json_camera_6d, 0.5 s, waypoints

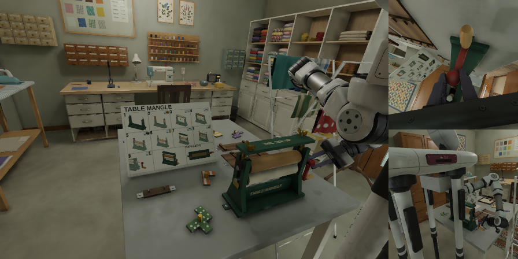R 473 133 742, -90 42 14, 29 80 -53, 25. Base. Camera 500, 6 -92 -39
{"arm": {"position": [0.473, 0.133, 0.742], "rotation": [0.336, 0.429, 0.838, 0.289, 0.800, -0.526], "gripper": 0.025}, "base": [0.000, 0.000, 0.000]}

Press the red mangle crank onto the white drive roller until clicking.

{"arm": {"position": [0.460, 0.133, 0.738], "rotation": [0.342, 0.430, 0.835, 0.293, 0.796, -0.530], "gripper": 0.001}, "base": [0.000, 0.000, -0.001]}
